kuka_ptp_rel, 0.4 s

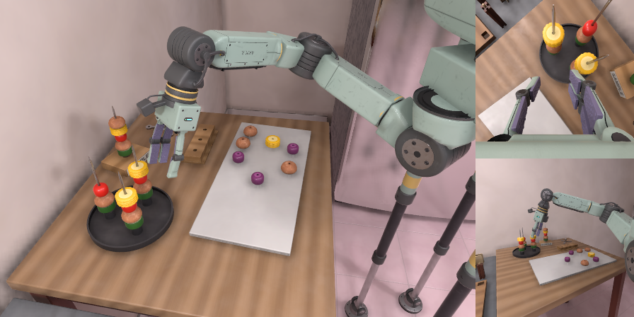R joints 65 104 -73 95 -77 83 6, 789 -91 156, 34 17 -93, 47 -88 1, 52. Torso joints 614. Base. Camera 730 498 613, -13 -77 -62, -98 18 -2

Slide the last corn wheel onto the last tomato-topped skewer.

PTP_REL {A1 12.46, A2 -6.38, A3 3.96, A4 8.40, A5 3.82, A6 3.96, A7 -16.57}
SET_torso({t1 -1.1})
